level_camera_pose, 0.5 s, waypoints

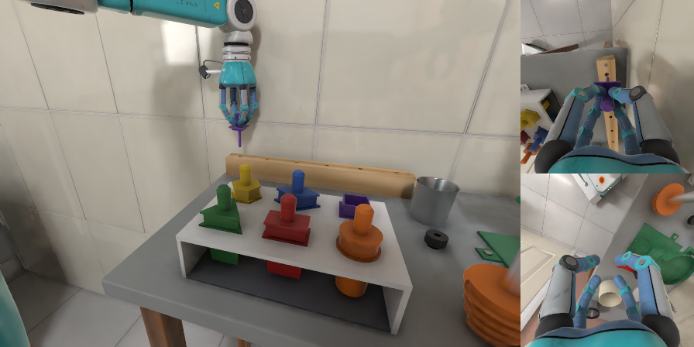R 360 16 22, 0 100 1, 57 -1 82, 32, tips 0 -23 123, 23 0 123, 0 23 123, -23 0 123. L -51 103 574, 0 100 0, -39 0 92, 10, tips 0 12 122, 11 0 123, 0 -11 123, -12 0 122. Base. Head 44 23. Camera 244, 0 39 92, 100 0 0
R590504255500600501557499582032t500500500i500500500m500500500r500500500 L487526394500600500461500592010t500500500i500500500m500500500r500500500 B500500500 E500500

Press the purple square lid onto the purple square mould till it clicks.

R590504256500600501557499582033t500500499 L492524386500600500461500592000t500477484i466500472m500533472r534500472
